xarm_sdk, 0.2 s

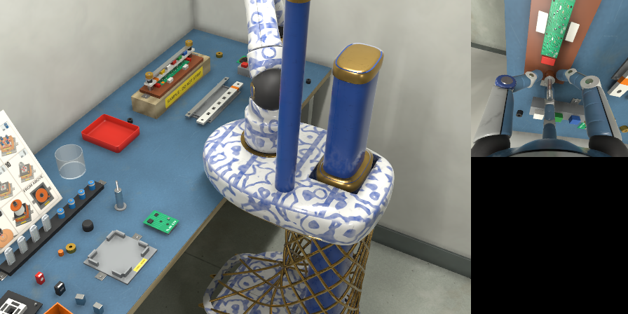R 227 -403 39, 0 1 -100, 96 -27 0, 26, tips 0 -21 146, 18 11 147, -18 11 146. Base. Camera -530 1265 1275, 37 -67 -64, -87 -48 0
arm.set_servo_cartesian([226.6, -402.9, 39.3, -179.7, -0.3, 74.5])
arm.set_gripper_position(157)
arm.move_thumb(0.0, -21.1, 146.2)
arm.move_index(18.1, 10.9, 147.1)
arm.move_middle(-18.3, 10.6, 146.0)
base.move(0.0, 0.0, 0.0)

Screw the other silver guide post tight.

arm.set_servo_cartesian([226.4, -402.6, 38.9, -180.0, -0.5, 100.9])
arm.set_gripper_position(149)
arm.move_thumb(0.0, -19.2, 146.2)
arm.move_index(15.6, 9.4, 146.5)
arm.move_middle(-16.8, 9.6, 146.1)
base.move(0.1, 0.2, 0.0)
